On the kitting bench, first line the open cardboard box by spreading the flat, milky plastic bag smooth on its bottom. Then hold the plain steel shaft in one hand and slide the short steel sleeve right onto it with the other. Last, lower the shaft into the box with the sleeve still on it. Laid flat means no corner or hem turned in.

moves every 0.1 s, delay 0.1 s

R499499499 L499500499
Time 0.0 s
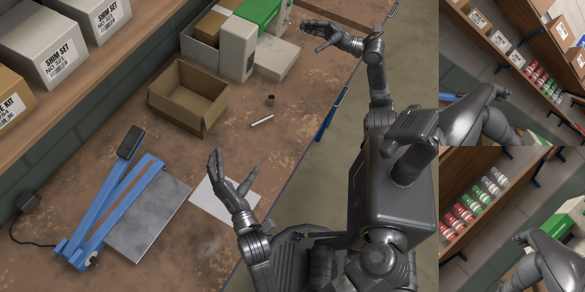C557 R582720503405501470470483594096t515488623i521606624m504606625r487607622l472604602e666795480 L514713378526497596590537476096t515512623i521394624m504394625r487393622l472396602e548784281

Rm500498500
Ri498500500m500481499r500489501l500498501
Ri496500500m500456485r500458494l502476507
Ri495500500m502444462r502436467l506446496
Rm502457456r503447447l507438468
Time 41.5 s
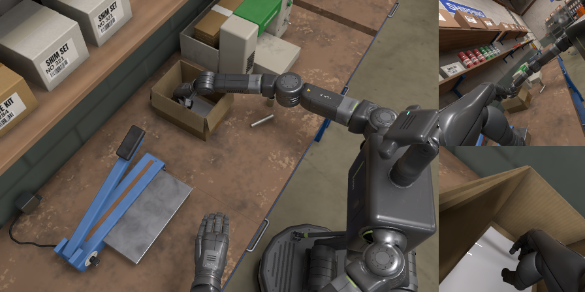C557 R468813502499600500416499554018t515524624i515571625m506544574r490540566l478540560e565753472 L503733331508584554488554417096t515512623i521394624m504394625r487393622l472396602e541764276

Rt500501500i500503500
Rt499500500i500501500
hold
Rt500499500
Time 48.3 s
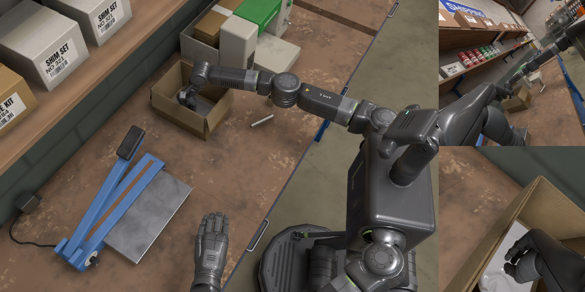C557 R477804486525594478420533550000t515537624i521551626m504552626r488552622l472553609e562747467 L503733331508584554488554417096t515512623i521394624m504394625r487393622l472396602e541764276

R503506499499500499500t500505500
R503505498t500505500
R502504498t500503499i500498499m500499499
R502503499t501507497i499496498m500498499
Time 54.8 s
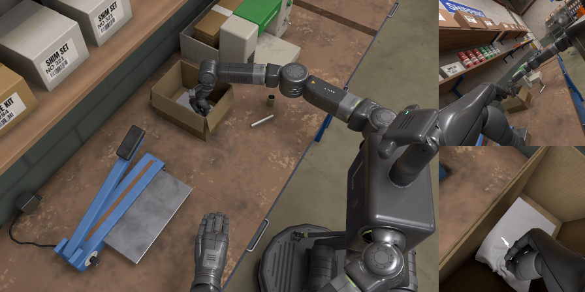C557 R493808481540583462426554540000t515541623i522551625m505550625r488551622l472552609e570749480 L503733331508584554488554417096t515512623i521394624m504394625r487393622l472396602e541764276

R510509493498500498500t501503499
R507507496
R504506499
R501504500t501506499i499492498m500497499r500496500l501496500
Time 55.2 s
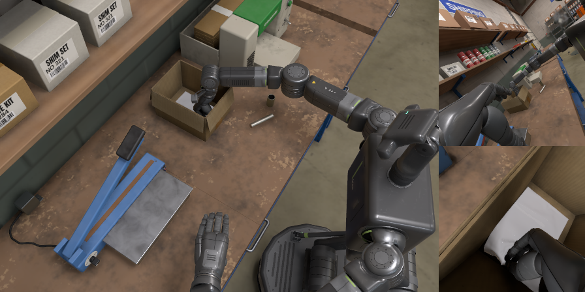C557 R496812479542581460427557539000t514541623i521551625m505550625r488551622l472552609e572751481 L503733331508584554488554417096t515512623i521394624m504394625r487393622l472396602e541764276

Rt502511496i499489496m500495498
R500501502t502513496i499489496
R499501504l500499500
R498500505t502513495
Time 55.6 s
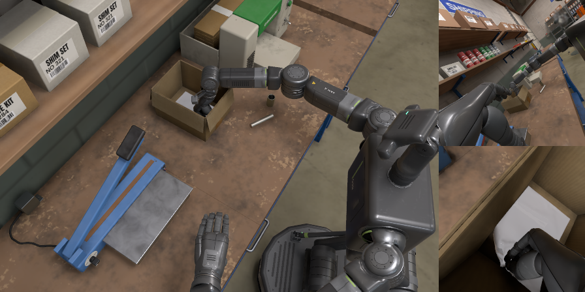C557 R496813479542581460427557539000t514542624i522549625m504547624r488547622l473549609e571751480 L503733331508584554488554417096t515512623i521394624m504394625r487393622l472396602e541764276

R498500506t502513495
R497499507
R497499506
R497499505
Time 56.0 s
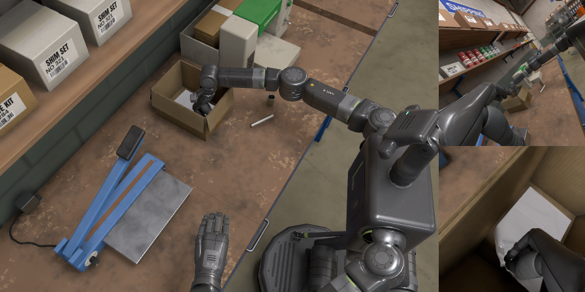C557 R494813482542581460428557539000t514542624i522549625m504547624r488547622l472549609e568752477 L503733331508584554488554417096t515512623i521394624m504394625r487393622l472396602e541764276

R498499504
R500496502
R501491501
R501484502501498502500
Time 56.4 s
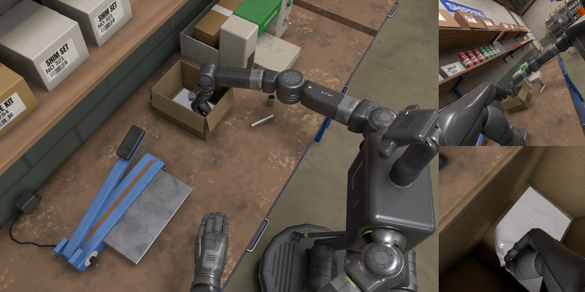C557 R493813483542581460427557539000t514542624i522549625m504548625r488547622l472549609e567751475 L503733331508584554488554417096t515512623i521394624m504394625r487393622l472396602e541764276

R499479505503496503500
R497477511506491505500
R495479514507487506500t502511496i498494497m500499499r500504500l500502500
R495484513506488505500t501502499i499499499m500501500l500504500
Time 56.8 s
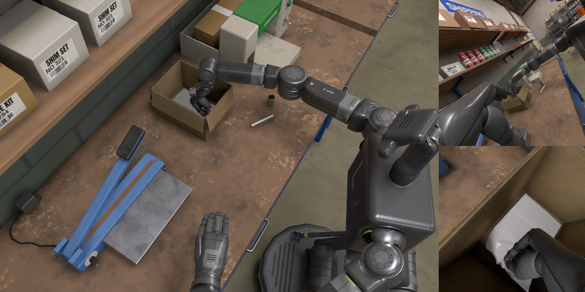C557 R492805486541586469421551535000t514542624i522549625m504548625r488547622l472549609e568747477 L503733331508584554488554417096t515512623i521394624m504394625r487393622l472396602e541764276

R496489510504491504500t501501499i499500499m500501500
hold
R501497502501499501500
Ri500498500
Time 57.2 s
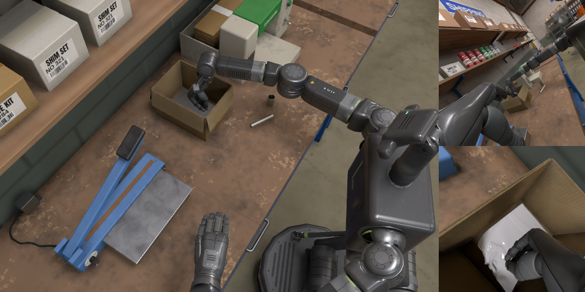C557 R490802490540589477416546529000t514541623i521551625m504549625r488551622l472552609e568745477 L503733331508584554488554417096t515512623i521394624m504394625r487393622l472396602e541764276

hold
hold
hold
R499501497499504500500
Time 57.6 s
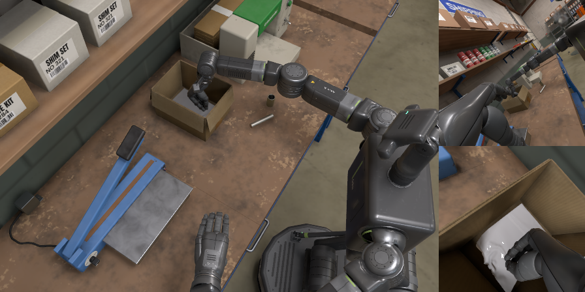C557 R490801490540589478416545529000t514541623i521551626m504549625r488551622l472553609e568745477 L503733331508584554488554417096t515512623i521394624m504394625r487393622l472396602e541764276

R497504494498508500500
R495506491497513501500
R494508490497517501500
R493509488496519500500
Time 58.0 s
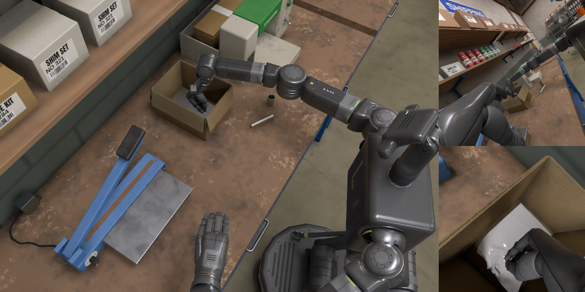C557 R488803487536588470420546539000t514541623i521551626m504549625r488551622l472553609e567747476 L503733331508584554488554417096t515512623i521394624m504394625r487393622l472396602e541764276

R493508487496518500500
R496505487497514500500
R501504487497510499500e501499502
R504503488497506498500t501503500i500497499
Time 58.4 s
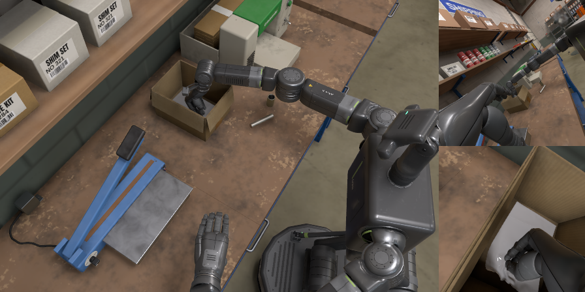C557 R485807482528586458431549554000t514541623i521551626m504549625r488551622l472553609e567748475 L503733331508584554488554417096t515512623i521394624m504394625r487393622l472396602e541764276

R505501488497504498500
R505501487497503497500
R505501487498503497500
R505502488498503498500
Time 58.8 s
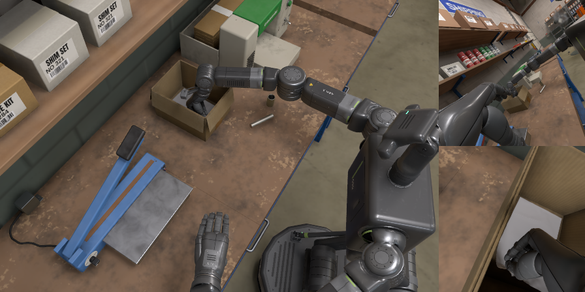C557 R487808476529583453436553556000t515542624i522551626m504550625r488551622l472553609e567748476 L503733331508584554488554417096t515512623i521394624m504394625r487393622l472396602e541764276

R505502490498502499500
R505503492
R504503492499500499500
R503504493t501505498i499496498
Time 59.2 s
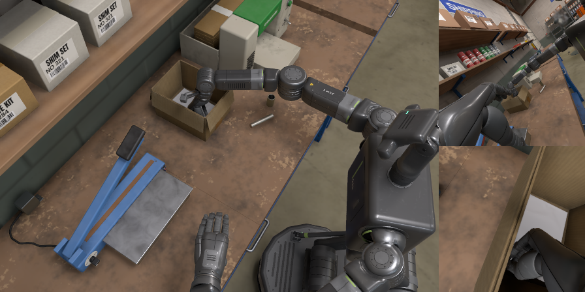C557 R488809472529582451439555556000t515542624i522551626m504550625r488551622l472553609e568749477 L503733331508584554488554417096t515512623i521394624m504394625r487393622l472396602e541764276

R503504493t502510496i498493497m500498498
R503505495t502513495i498492497m500497498
R502505497499500500500i499492497
R502505498
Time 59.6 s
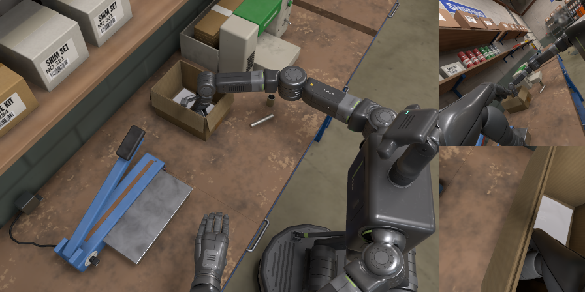C557 R489812470529582450439556556000t514543623i521551626m504549624r488551622l472553609e569751477 L503733331508584554488554417096t515512623i521394624m504394625r487393622l472396602e541764276

R502504498i499488496m500495499r500496500l500497500
R502503498l500496500
hold
hold
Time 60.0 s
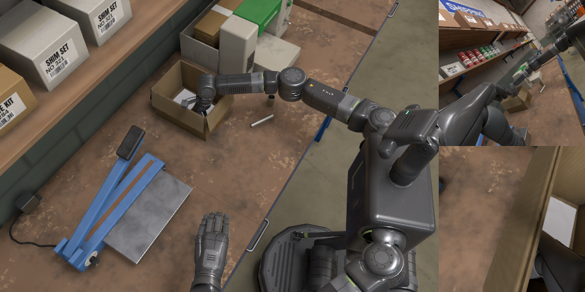C557 R489813469529581450439557556000t514543623i521550626m503547625r488548622l472550609e569751477 L503733331508584554488554417096t515512623i521394624m504394625r487393622l472396602e541764276

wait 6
R502499500
R502494500
R502489501
R501483502500499500500
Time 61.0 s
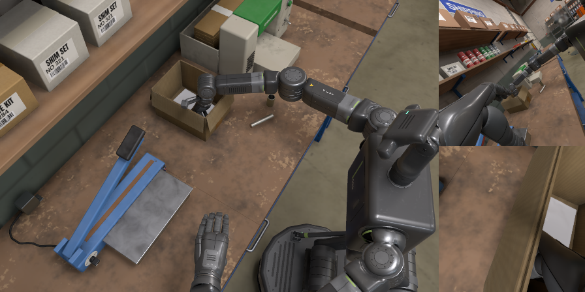C557 R489811469530581450439557556000t514543623i521550626m503547625r488547622l472549609e569750478 L503733331508584554488554417096t515512623i521394624m504394625r487393622l472396602e541764276

R501481503
R501482509502495501500
R502486517504490502500t502506498i500496498m501501499r500504500l500504500
R503489524505486503500t501500500i500499500m501502500
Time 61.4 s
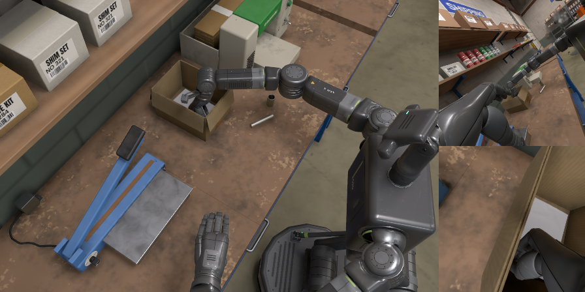C557 R489805473532583454435555552000t514543623i521550626m503548625r488547622l472549609e569747478 L503733331508584554488554417096t515512623i521394624m504394625r487393622l472396602e541764276

R503489528505483503500
R503490530506482503500t501501499i500498499
R503491528506482503500
R503493524505485503500
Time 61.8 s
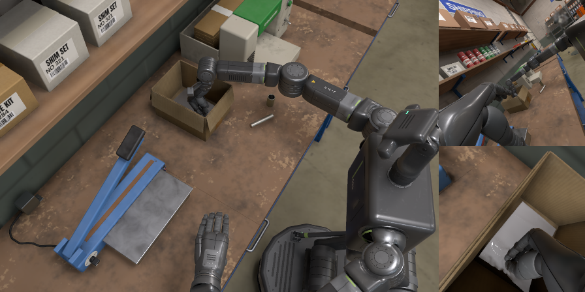C557 R490801485538587470421548539000t514542623i521551626m504550625r488551622l472553609e569745478 L503733331508584554488554417096t515512623i521394624m504394625r487393622l472396602e541764276

R503494517504489502500
R502496509502494501500
hold
R501499500
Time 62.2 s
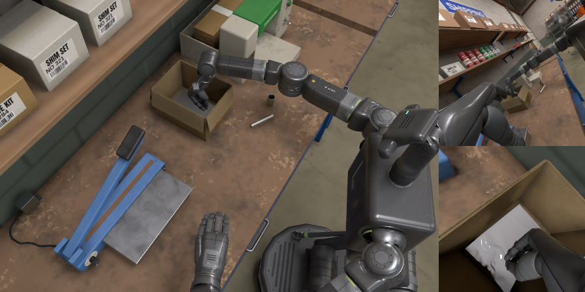C557 R490800490539589477417545532000t514542623i522551625m504550625r488551622l472553609e568745478 L503733331508584554488554417096t515512623i521394624m504394625r487393622l472396602e541764276

hold
R502500499
R505503498499499499500
R509508497498499497500
R513513494496498495500
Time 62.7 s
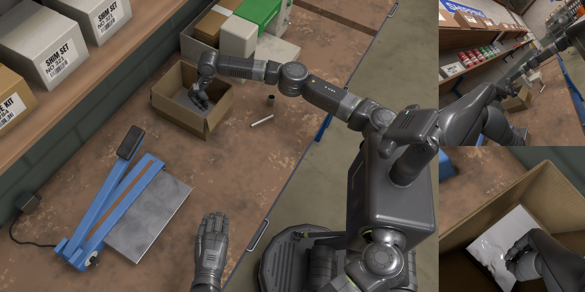C557 R491801490541588476417547530000t514542623i522551625m504550625r488551622l472553609e569746478 L503733331508584554488554417096t515512623i521394624m504394625r487393622l472396602e541764276

R517517492495497494500
R517518492496497494500
R514515493497498496500e504505505
R511513494498499497500
